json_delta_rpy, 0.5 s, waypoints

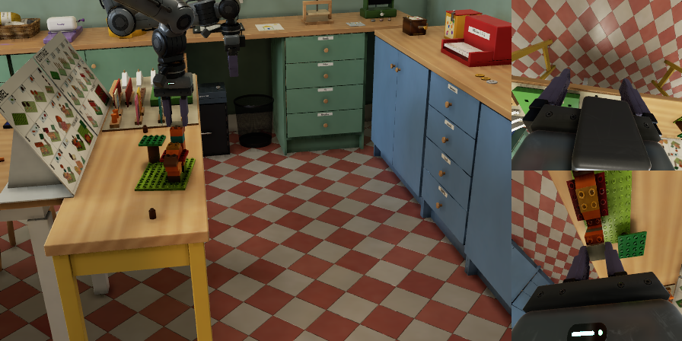R 320 -355 895, 0 0 -100, -99 13 0, 31. L 495 170 893, 0 0 -100, 0 -100 0, 94. Base. Camera 416 -1845 1389, 6 91 -40, 100 -9 -4

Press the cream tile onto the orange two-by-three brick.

{"right": {"position": {"x": -1.0, "y": 0.8, "z": -1.0}, "rotation": {"roll": -0.1, "pitch": 0.0, "yaw": 0.0}, "grip": 0.49}, "left": {"position": {"x": -0.4, "y": 0.6, "z": 0.3}}}
